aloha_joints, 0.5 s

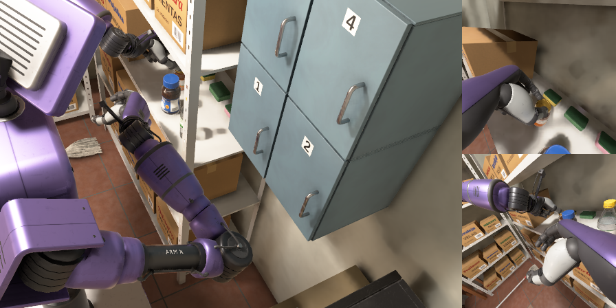R joints 62 11 -82 125 33 -52 103, 356 322 142, -44 71 -56, 85 53 1, 90, tips 26 24 218, 41 140 219, 11 140 219, -17 71 116, -37 69 105. L joints -46 110 30 135 -155 70 -17, 723 509 127, 63 -30 -71, -44 -90 -1, 13, tips 29 -57 216, 29 -114 219, 12 -79 110, -17 -76 97, -39 -74 88. Torso joints 566. Camera 72 -918 1320, 39 55 -74, 88 -47 11
[-0.809, 1.922, 0.522, 2.363, -2.701, 1.214, -0.295, 0.08, 0.029, -0.057, 0.216, 0.029, -0.114, 0.219, 0.012, -0.079, 0.110, -0.017, -0.076, 0.097, -0.039, -0.074, 0.088, 1.075, 0.187, -1.431, 2.185, 0.573, -0.913, 1.803, 0.54, 0.026, 0.024, 0.218, 0.041, 0.140, 0.219, 0.011, 0.140, 0.219, -0.017, 0.071, 0.116, -0.037, 0.069, 0.105, 0.566]

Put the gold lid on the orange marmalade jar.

[-0.633, 1.708, 0.374, 2.263, -2.670, 0.799, -0.749, 0.00, 0.029, -0.079, 0.209, 0.031, -0.093, 0.212, 0.012, -0.079, 0.110, -0.018, -0.076, 0.097, -0.038, -0.074, 0.088, 1.077, 0.188, -1.430, 2.182, 0.578, -0.910, 1.801, 0.53, 0.026, 0.024, 0.218, 0.041, 0.140, 0.219, 0.011, 0.140, 0.219, -0.017, 0.071, 0.116, -0.037, 0.069, 0.104, 0.565]
